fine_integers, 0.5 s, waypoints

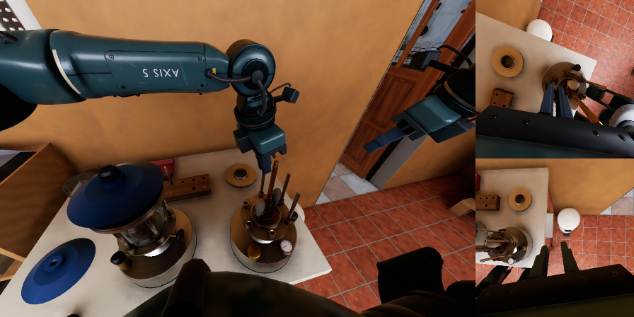R 318 -379 291, 41 11 -90, 26 -96 0, 25. L 358 -142 240, 3 -24 -97, -99 -14 0, 7. Base. Camera 112 -20 488, 75 -18 -64, -23 -97 0
31774,-37895,29068,-29861,-4004,-6704,2452,35822,-14170,24040,22357,-19499,2761,652,0,0,0

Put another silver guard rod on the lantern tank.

31848,-37815,29003,-29825,-4072,-6692,2452,35822,-14170,23240,22490,-19441,2755,0,-58,25,1
